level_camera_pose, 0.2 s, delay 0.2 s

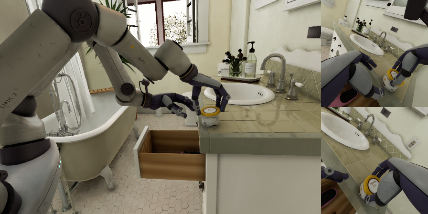R 160 245 651, 11 99 3, 97 -11 21, 64, tips 17 11 137, 26 89 138, 6 93 138, -15 86 134. L 87 263 695, 77 44 -46, -53 5 -85, 70, tips 17 -11 138, 27 -97 139, 6 -98 138, -11 -30 86. Camera 527, -2 33 94, 100 7 0
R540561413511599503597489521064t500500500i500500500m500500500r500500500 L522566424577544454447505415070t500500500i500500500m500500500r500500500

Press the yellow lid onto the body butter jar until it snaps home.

R540558413511599503597489521049t501521497i499487498m500491498r500497500 L523566423577544454447505415079t500507499i500498499m500498500r500499502
